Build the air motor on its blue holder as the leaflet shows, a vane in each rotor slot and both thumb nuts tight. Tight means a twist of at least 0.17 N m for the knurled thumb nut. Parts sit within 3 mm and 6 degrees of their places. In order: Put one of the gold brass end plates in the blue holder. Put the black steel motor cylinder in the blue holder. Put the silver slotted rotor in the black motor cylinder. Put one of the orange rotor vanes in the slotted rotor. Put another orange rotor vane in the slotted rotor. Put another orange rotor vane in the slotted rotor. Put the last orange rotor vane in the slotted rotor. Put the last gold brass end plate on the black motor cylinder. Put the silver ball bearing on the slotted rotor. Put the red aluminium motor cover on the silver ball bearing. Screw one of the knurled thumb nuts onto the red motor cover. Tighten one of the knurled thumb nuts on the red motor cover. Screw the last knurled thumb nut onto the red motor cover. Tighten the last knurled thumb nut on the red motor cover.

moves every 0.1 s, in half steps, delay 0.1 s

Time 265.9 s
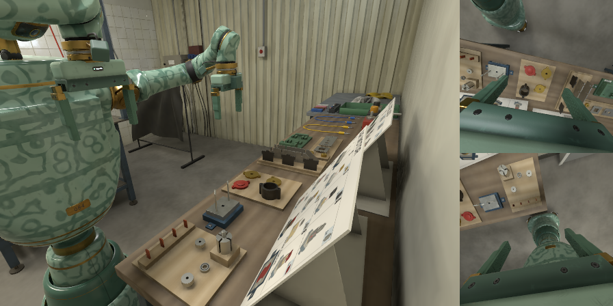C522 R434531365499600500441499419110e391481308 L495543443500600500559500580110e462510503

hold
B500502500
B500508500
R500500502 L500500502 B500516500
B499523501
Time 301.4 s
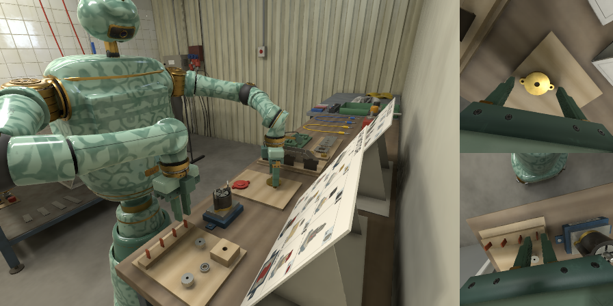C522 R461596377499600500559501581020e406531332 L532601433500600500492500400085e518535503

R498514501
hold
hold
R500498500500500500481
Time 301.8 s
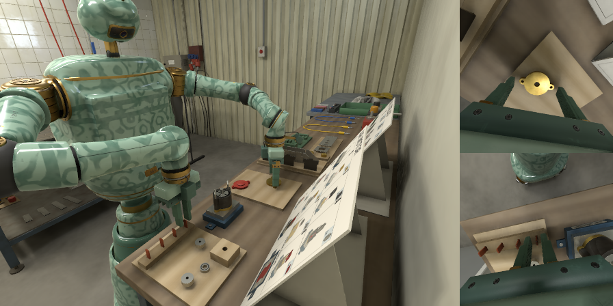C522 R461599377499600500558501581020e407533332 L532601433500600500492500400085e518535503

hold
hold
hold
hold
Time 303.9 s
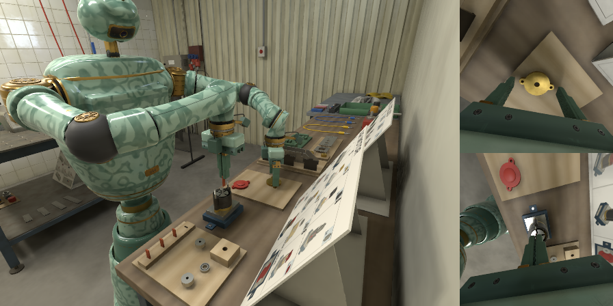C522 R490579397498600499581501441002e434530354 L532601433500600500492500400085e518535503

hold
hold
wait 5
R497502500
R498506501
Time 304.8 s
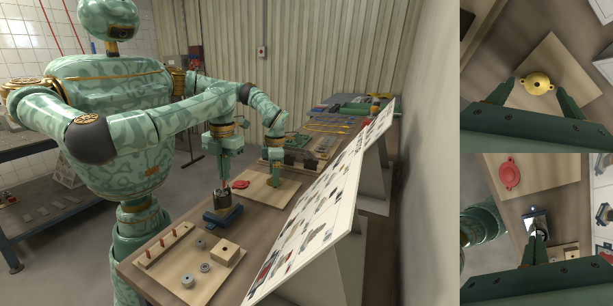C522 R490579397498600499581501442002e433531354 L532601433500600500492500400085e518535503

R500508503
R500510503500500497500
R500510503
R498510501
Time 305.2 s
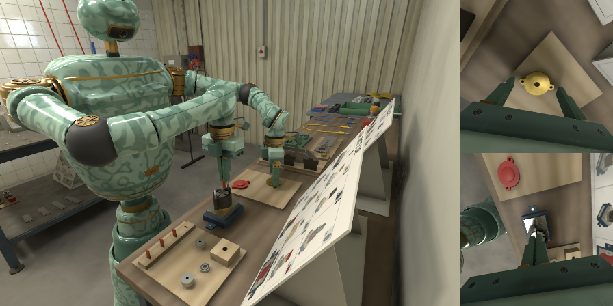C522 R490581397499600499581500442002e433532354 L532601433500600500492500400085e518535503

R500510500
R500510500
R500506500
hold
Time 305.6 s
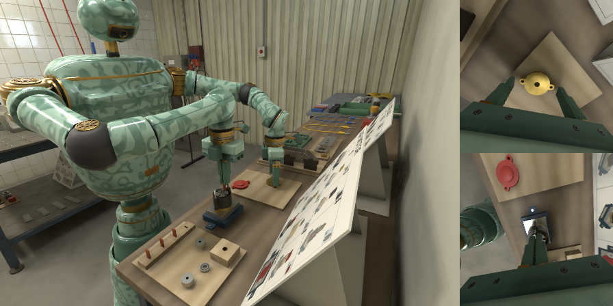C522 R490583397499600500581500442002e433534354 L532601433500600500492500400085e518535503

R498500501
hold
hold
R497512500
R497522500
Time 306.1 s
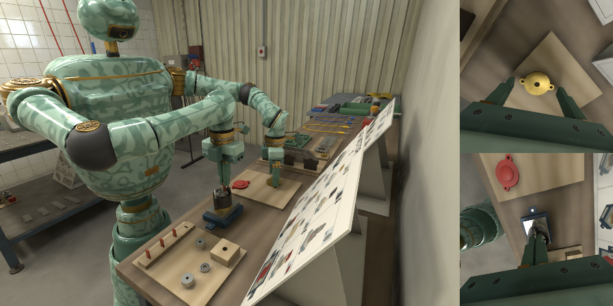C522 R490584397500600500581500442002e433534354 L532601433500600500492500400085e518535503

R500522500
R500516500
R498510501
hold
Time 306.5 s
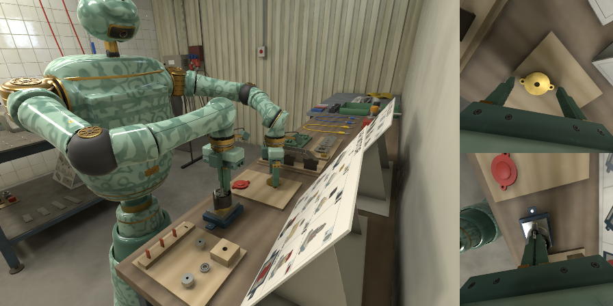C522 R490588397499600499581500442002e432537354 L532601433500600500492500400085e518535503

hold
hold
R500498500500500500512
hold
hold
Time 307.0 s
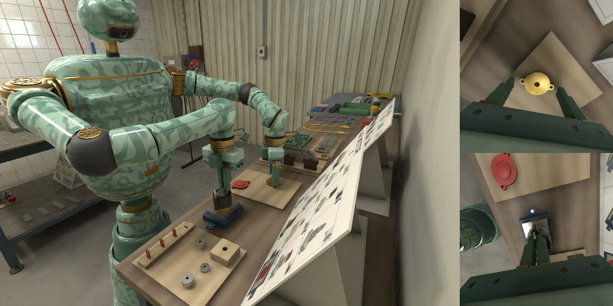C522 R490589397499600499581500442014e432537354 L532601433500600500492500400085e518535503

hold
hold
hold
R498482501
R496462498500496500500
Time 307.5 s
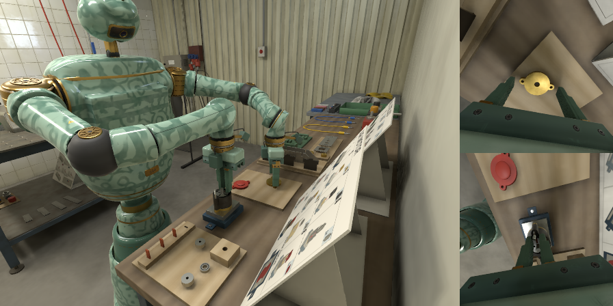C522 R490587397499600500581500442014e432536354 L532601433500600500492500400085e518535503

R478450484500486500500
R458450466500472500504
R439470450500452500500
R426494438498434501500
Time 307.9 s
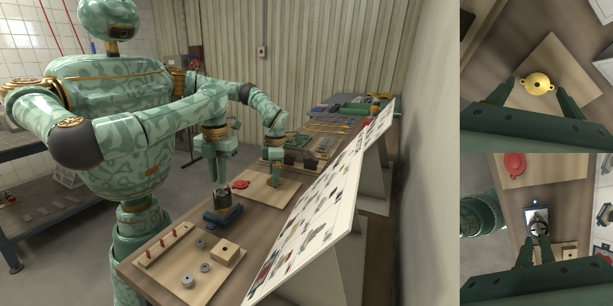C522 R484578392500600500589500455018e429531349 L532601433500600500492500400085e518535503

R419510435498420501500
R420520437500412503500
R423530437500408503500
R428540441500408503500
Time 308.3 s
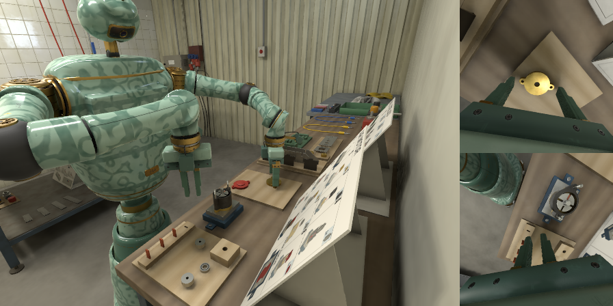C522 R465582377500600499598501522018e409527332 L532601433500600500492500400085e518535503

R442548453501414502500
R458552466500420500500
R474544481498432501500
R490530493498448501500
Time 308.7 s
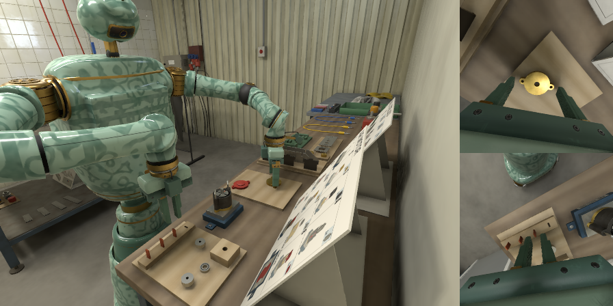C522 R456592369499600500572501569018e399527328 L532601433500600500492500400085e518535503

R498516497500470500500
hold
hold
R498498501
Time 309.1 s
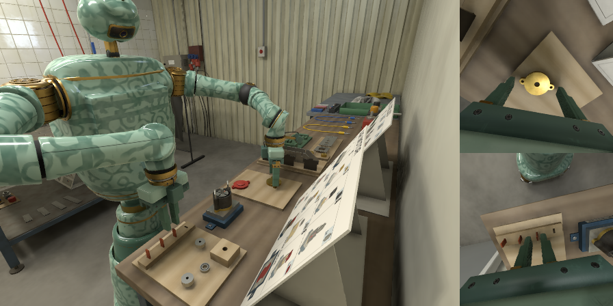C522 R455595369499600500558501582018e398528328 L532601433500600500492500400085e518535503

hold
hold
R500510500
R501522502
R500520503
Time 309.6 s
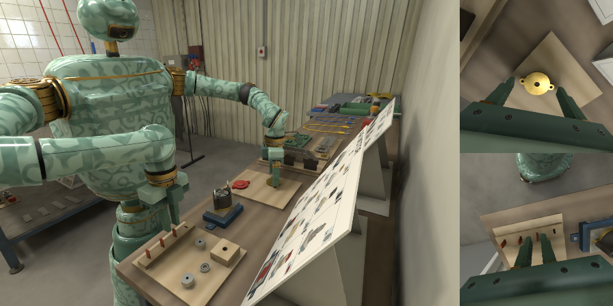C522 R456597369499600500558501581018e398529328 L532601433500600500492500400085e518535503

R498514501
hold
hold
R500498500500500500482
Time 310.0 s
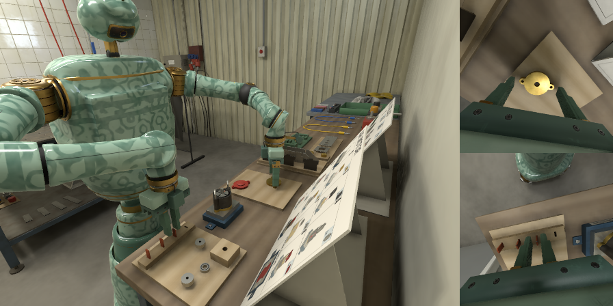C522 R455599369499600500558501581018e398530328 L532601433500600500492500400085e518535503

hold
hold
hold
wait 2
R498486501
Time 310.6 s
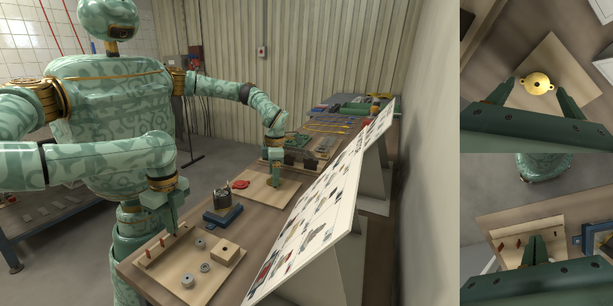C522 R456599369499600500558501581002e398530328 L532601433500600500492500400085e518535503

R498468501
R503444505
R510422510
R525410524
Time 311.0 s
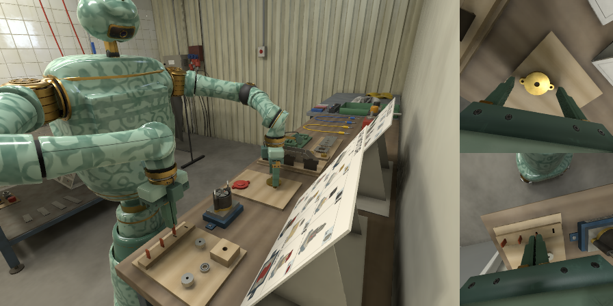C522 R456593369499600500558501581002e398527328 L532601433500600500492500400085e518535503

R538410539
R554422555
R565438567
R575464574
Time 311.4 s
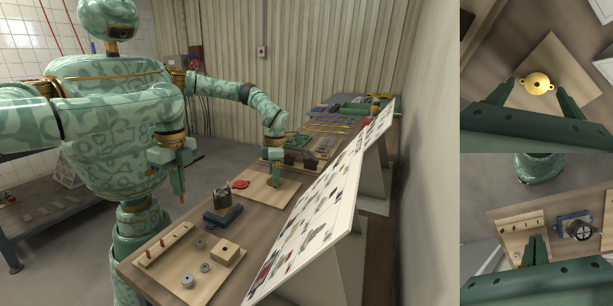C522 R464574377499600499558501581002e408517332 L532601433500600500492500400085e518535503

R578488574
R568518567502498499500
R552540552
R531546529
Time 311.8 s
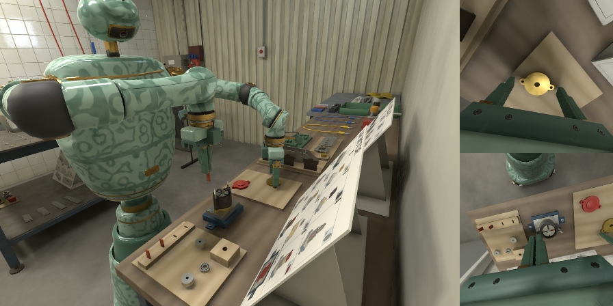C522 R480571392498600499558502582002e426515345 L532601433500600500492500400085e518535503

R514538512
R502522503
hold
hold
